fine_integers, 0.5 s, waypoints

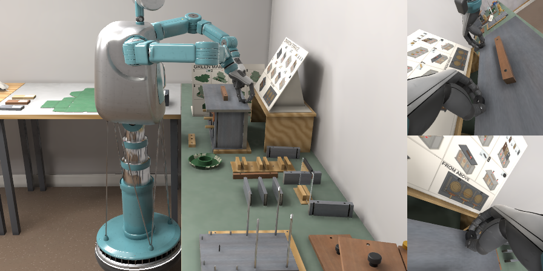R 513 -124 225, 1 0 -100, 87 -48 1, 19, tips 14 30 124, 24 63 125, 6 64 125. L 511 121 225, 0 1 -100, -51 86 1, 19, tips 16 -29 124, 24 -62 125, 7 -64 125. Base. Camera 238 -2033 788, 5 93 -36, 100 -4 2
51254,-12411,22494,27040,15929,102,1877,1422,2980,12435,2422,6340,12496,617,6374,12489,51094,12052,22549,-8347,30211,174,1868,1611,-2902,12389,2416,-6155,12530,678,-6384,12476,0,0,0

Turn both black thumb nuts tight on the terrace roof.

51422,-12579,22417,31308,2053,-81,375,1874,6012,11222,2170,4929,12030,580,4981,11905,51393,12159,22450,6091,30748,130,357,1616,-5552,11378,2153,-4848,12046,578,-5045,11892,13,-16,-2
